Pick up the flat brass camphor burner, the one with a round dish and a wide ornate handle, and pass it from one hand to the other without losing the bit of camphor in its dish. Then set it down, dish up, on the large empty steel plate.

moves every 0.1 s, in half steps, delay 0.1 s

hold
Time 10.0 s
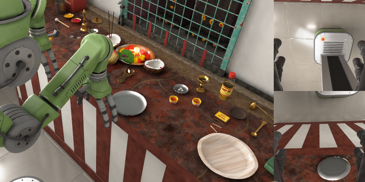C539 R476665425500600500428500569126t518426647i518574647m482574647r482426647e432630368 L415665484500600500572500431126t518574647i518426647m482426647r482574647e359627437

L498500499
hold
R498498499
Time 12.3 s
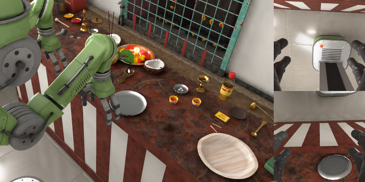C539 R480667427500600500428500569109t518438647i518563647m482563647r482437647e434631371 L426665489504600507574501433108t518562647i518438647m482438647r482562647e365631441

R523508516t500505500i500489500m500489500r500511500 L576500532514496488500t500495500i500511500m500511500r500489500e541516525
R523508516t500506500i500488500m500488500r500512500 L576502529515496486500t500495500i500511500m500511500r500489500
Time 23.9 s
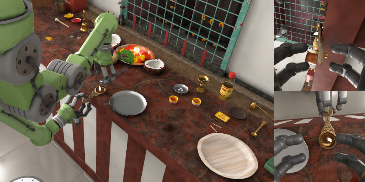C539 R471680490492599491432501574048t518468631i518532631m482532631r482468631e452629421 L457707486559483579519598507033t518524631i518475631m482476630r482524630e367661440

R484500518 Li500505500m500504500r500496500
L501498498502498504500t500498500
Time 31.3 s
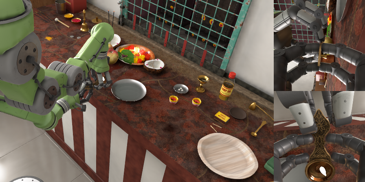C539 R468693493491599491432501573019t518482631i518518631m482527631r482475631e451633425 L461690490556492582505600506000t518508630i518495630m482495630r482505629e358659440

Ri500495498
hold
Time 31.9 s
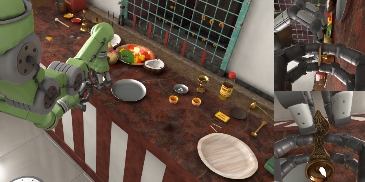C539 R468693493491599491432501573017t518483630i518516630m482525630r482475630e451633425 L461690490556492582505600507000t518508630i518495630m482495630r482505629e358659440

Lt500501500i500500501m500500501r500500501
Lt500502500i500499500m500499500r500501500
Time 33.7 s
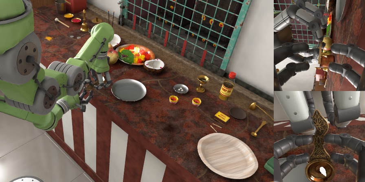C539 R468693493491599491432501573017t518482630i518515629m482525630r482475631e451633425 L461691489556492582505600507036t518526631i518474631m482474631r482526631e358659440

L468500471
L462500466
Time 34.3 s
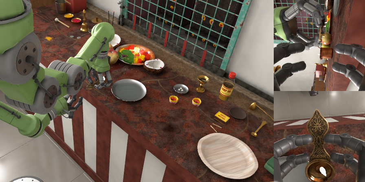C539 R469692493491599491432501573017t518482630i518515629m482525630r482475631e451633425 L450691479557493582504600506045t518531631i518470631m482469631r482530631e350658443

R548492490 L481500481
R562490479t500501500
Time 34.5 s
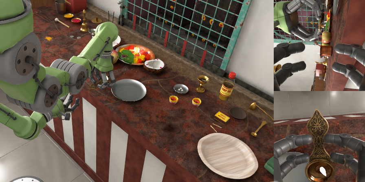C539 R474692493491599491432500573017t518482630i518515629m482525630r482475631e453632426 L447691477557493582504600506045t518531631i518470631m482469631r482530631e348658445

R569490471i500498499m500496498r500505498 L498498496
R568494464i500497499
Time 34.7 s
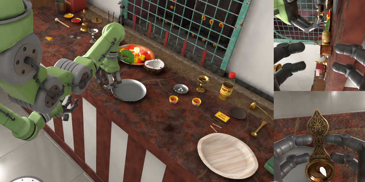C539 R481691491491599491432500573017t518482630i518515629m482525630r482475631e456631425 L446691477557492582504600506045t518531631i518470631m482469631r482530631e348658445

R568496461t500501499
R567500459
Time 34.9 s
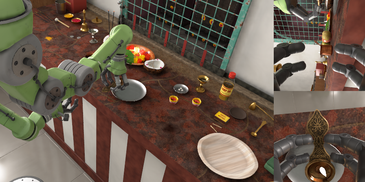C539 R488691487491599492432500573017t518482630i518515629m482525630r482475631e459631424 L446691477556492582504600506045t518531631i518470631m482469631r482530631e348658445

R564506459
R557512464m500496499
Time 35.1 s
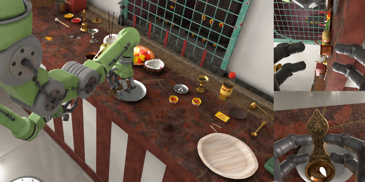C539 R496691483491599492432500573016t518482630i518515629m482525630r482475631e462631422 L446691477556492582505600506045t518531631i518470631m482469631r482530631e348658445

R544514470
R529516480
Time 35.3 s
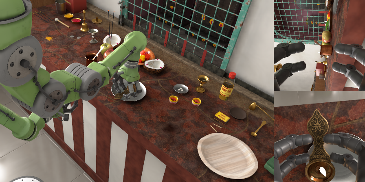C539 R502693479490599492432500573016t518482630i518515629m482525630r482475631e465631420 L446691477556492582504600506045t518531631i518470631m482469631r482530631e348658445

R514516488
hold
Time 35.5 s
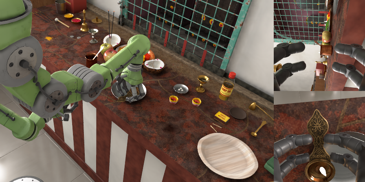C539 R504695478490599491432500573016t518482630i518515629m482525630r482475631e467632419 L446691477556492582504600506045t518531631i518470631m482469631r482530631e348658445

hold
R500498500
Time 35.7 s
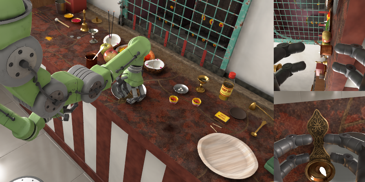C539 R505696477491599491432500573016t518482630i518515629m482525630r482475631e467632419 L446691477556492582504600506045t518531631i518470631m482469631r482530631e348658445

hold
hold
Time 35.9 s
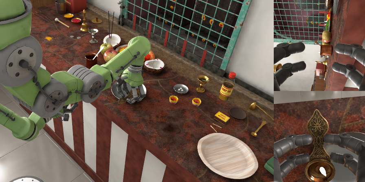C539 R505696477491599491432500573016t518482630i518515629m482525630r482475631e467632419 L446691477556492582505600506045t518531631i518470631m482469631r482530631e348658445

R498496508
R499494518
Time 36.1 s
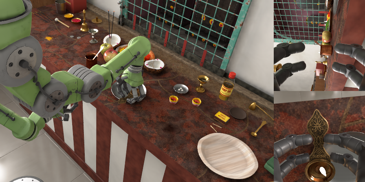C539 R505696478491599491432500573016t518482630i518515629m482525630r482475631e467632419 L446691477556492582505600506045t518531631i518470631m482469631r482530631e348658445

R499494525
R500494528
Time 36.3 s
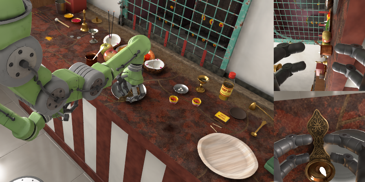C539 R505695480491599491432500573016t518482630i518515629m482525630r482475631e467631421 L446691477556492582505600506045t518531631i518470631m482469631r482530631e348658445

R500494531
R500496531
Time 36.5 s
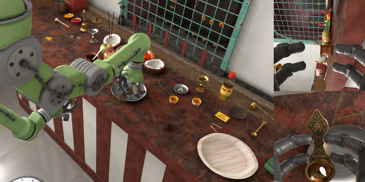C539 R505695483491599491432500573016t518482630i518515629m482525630r482475631e468629423 L446691477556492582505600506045t518531631i518470631m482469631r482530631e348658445

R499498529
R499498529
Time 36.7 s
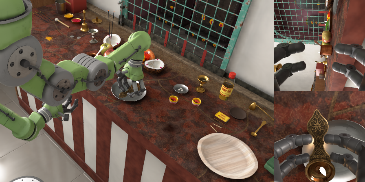C539 R505695487491599491432500573016t518482630i518515629m482525630r482475631e469626427 L446691477556492582505600506045t518531631i518470631m482469631r482530631e348658445

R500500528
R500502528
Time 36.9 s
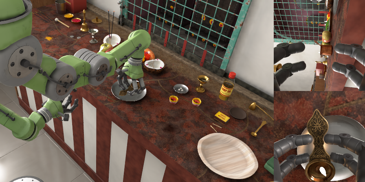C539 R505695490491599491432500573016t518482630i518515629m482525630r482475631e470624430 L446691477556492582505600506045t518531631i518470631m482469631r482530631e348658445

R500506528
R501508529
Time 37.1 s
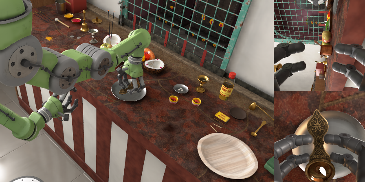C539 R505696493491599491432500573016t518482630i518515629m482525630r482475631e471620433 L446691477556492582505600506045t518531631i518470631m482469631r482530631e348658445

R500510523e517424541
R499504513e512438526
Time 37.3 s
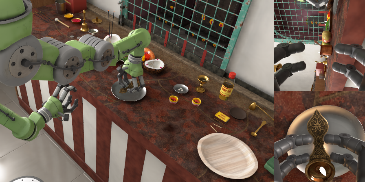C539 R505697496491599491432500573016t518482630i518515629m482525630r482475631e473615437 L446691477556492582505600506045t518531631i518470631m482469631r482530631e348658445

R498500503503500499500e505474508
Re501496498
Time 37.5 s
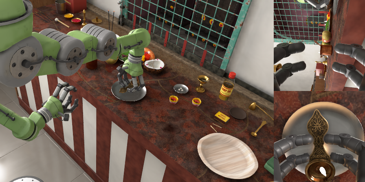C539 R505698498491599491432500573016t518482630i518515629m482525630r482475631e474607441 L446691477556492582505600506045t518531631i518470631m482469631r482530631e347658445

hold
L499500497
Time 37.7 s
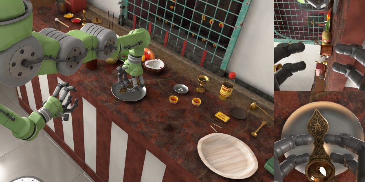C539 R505698498491599492432500573016t518482630i518515629m482525630r482475631e474607441 L446691477556492582505600506045t518531631i518470631m482469631r482530631e347658445

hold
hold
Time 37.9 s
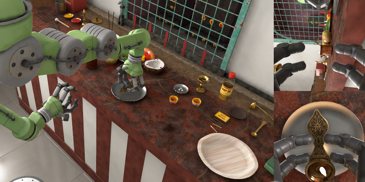C539 R505698498491599492432500573016t518482630i518515629m482525630r482475631e474607441 L446691477556492582505600506045t518531631i518470631m482469631r482530631e347658445

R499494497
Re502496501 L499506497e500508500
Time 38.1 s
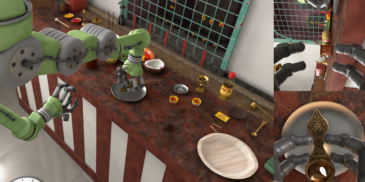C539 R505698498491599492432500573016t518482630i518515629m482525630r482475631e474607441 L446691477556492582505600506045t518531631i518470631m482469631r482530631e347658445

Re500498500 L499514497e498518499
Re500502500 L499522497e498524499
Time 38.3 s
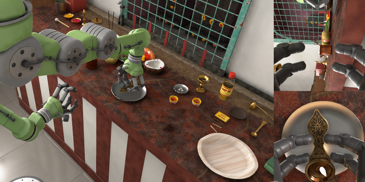C539 R505698498491599492432500573016t518482630i518515629m482525630r482475631e474606441 L446693476556492582505600506045t518531631i518470631m482469631r482530631e347659445

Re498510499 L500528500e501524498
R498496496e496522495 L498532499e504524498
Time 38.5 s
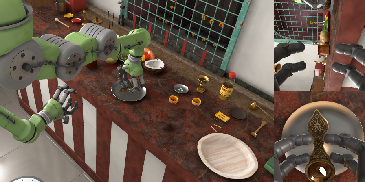C539 R505698498491599492432500573016t518482630i518515629m482525630r482475631e474607441 L446695476556492582504600506045t518531631i518470631m482469631r482530631e347661445

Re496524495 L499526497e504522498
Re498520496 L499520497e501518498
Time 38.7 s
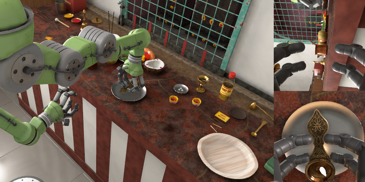C539 R505698498491599492432500573016t518482630i518515629m482525630r482475631e474609440 L446699477556492582505600506045t518531631i518470631m482469631r482530631e348664445

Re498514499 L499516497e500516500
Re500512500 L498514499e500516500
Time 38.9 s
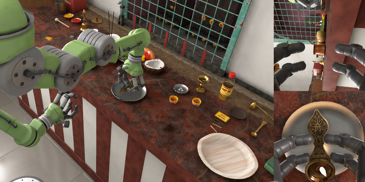C539 R505698498491599492432500573016t518482630i518515629m482525630r482475631e474611439 L446701476556492582505600506045t518531631i518470631m482469631r482530631e348666445

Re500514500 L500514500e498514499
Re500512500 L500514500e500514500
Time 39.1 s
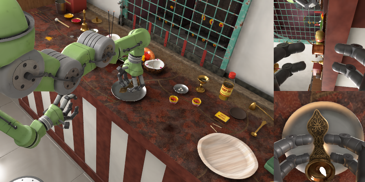C539 R505698498491599492432500573016t518482630i518515629m482525630r482475631e473612439 L446703477556492582505600506045t518531631i518470631m482469631r482530631e348668445

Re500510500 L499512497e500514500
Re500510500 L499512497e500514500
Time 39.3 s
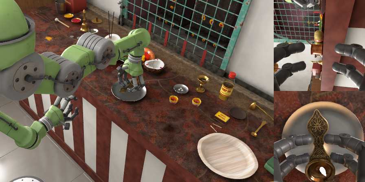C539 R505697498491599492432500573016t518482630i518515629m482525630r482475631e473614438 L446704477556492582505600506045t518531631i518470631m482469631r482530631e348669445

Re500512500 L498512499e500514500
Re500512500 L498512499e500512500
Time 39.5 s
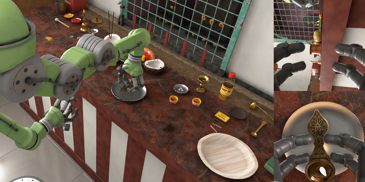C539 R505698498491599492432500573016t518482630i518515629m482525630r482475631e473615438 L446706477556492582505600506045t518531631i518470631m482469631r482530631e348671445

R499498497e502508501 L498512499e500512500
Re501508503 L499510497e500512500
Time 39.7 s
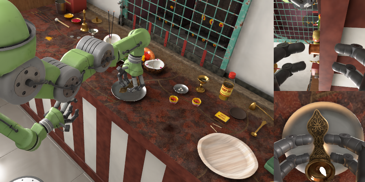C539 R505697498491599492432500573016t518482630i518515629m482525630r482475631e473616438 L446707477556492582505600506045t518531631i518470631m482469631r482530631e348672445

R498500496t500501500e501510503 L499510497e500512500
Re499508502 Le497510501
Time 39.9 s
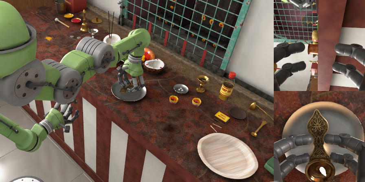C539 R505698498491599492432500573016t518482630i518515629m482525630r482475631e473617438 L446708476556492582505600506045t518531631i518470631m482469631r482530631e348673445

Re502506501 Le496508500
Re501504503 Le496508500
